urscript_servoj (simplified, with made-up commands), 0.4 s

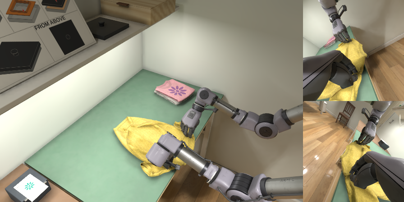R joints 34 -7 74 31 -97 -70, 577 -111 26, 1 1 -100, 18 98 2, 0, tips 16 47 121, 21 58 125, 5 57 124, -11 53 121, -29 53 109. L joints 35 -4 72 34 -97 -71, 583 132 25, 0 -2 -100, -18 98 -2, 0, tips 16 -44 122, 21 -58 125, 5 -57 125, -11 -51 122, -29 -52 110. Torso joints 494. Base. Camera 290 764 938, 41 -68 -61, -85 -52 1
right: servoj([0.5921, -0.1157, 1.2855, 0.5479, -1.6863, -1.2196])
right: rq_move(255)
right: set_thumb([0.016, 0.047, 0.121])
right: set_index([0.021, 0.058, 0.125])
right: set_middle([0.005, 0.057, 0.124])
right: set_ring([-0.011, 0.053, 0.121])
right: set_little([-0.029, 0.053, 0.109])
left: servoj([0.6119, -0.0677, 1.2546, 0.5929, -1.6846, -1.2356])
left: rq_move(255)
left: set_thumb([0.016, -0.044, 0.122])
left: set_index([0.021, -0.058, 0.125])
left: set_middle([0.005, -0.057, 0.125])
left: set_ring([-0.011, -0.051, 0.122])
left: set_little([-0.029, -0.052, 0.110])
set_torso([0.494])
set_base([0.000, 0.000, 0.0000])

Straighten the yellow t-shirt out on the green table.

right: servoj([0.5563, -0.1167, 1.3392, 0.5466, -1.7054, -1.2127])
right: set_thumb([0.019, 0.065, 0.112])
right: set_index([0.020, 0.042, 0.119])
right: set_middle([0.005, 0.050, 0.121])
right: set_little([-0.030, 0.053, 0.109])
left: servoj([0.5703, -0.0710, 1.3194, 0.5902, -1.7064, -1.2230])
left: rq_move(254)
left: set_thumb([0.018, -0.064, 0.112])
left: set_index([0.020, -0.041, 0.118])
left: set_middle([0.005, -0.049, 0.121])
left: set_ring([-0.011, -0.051, 0.121])
left: set_little([-0.030, -0.053, 0.110])
